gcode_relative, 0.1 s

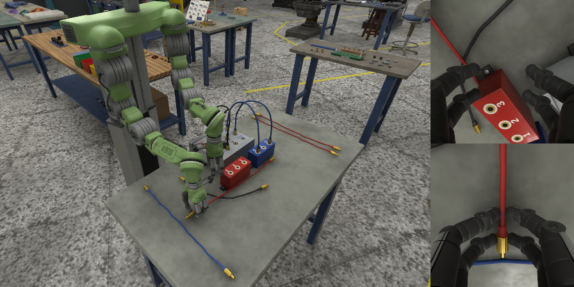R 516 -310 23, 1 -1 -100, 95 -30 1, 3, tips 18 -8 146, 18 11 147, -18 13 146, -18 -13 145. L 501 -132 107, 1 1 -100, -67 74 0, 54, tips 18 35 147, 18 -35 147, -18 -36 147, -18 35 147. Base. Camera 916 -825 852, -41 68 -60, 86 51 -1

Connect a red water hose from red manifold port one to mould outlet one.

T1 G91 G1 X-13.4 Y-9.7 Z5.4 A2.9 B-0.4 C-1.1 S0.0
T2 G91 G1 X-0.7 Y-1.0 Z-1.1 A0.0 B0.0 C0.0 S54.0
